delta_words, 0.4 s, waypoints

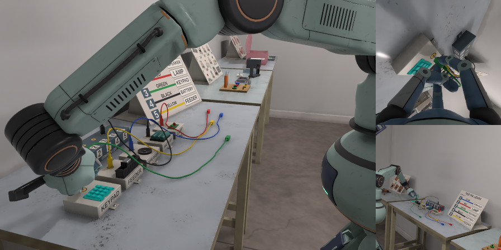R -226 321 560, -13 67 73, -11 -74 66, 18, tips 0 28 100, 11 3 146, -11 3 146. Base. Camera 378, 0 33 94, 100 0 0

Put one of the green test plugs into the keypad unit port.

R down 9 near 1 tipaway 0 close 15t500500500i486498494m514499494 B500500500
